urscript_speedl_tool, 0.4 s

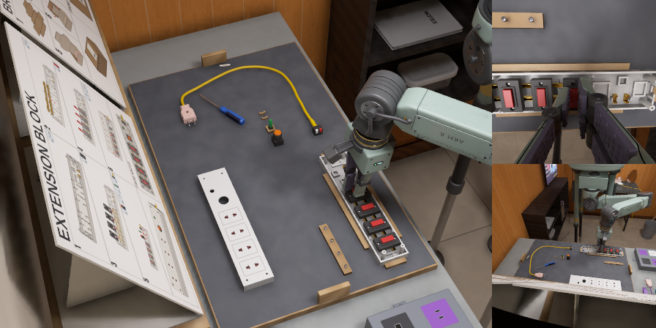R 190 1057 841, -6 100 5, -34 -6 94, 9. Base. Camera 1124, -2 76 65, 100 2 0

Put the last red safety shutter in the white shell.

speedl(in_tool([-0.004, -0.003, 0.010, -0.03, 0.02, 0.00]), a=5)
rq_move(241)
set_base([0.000, 0.000, 0.000])
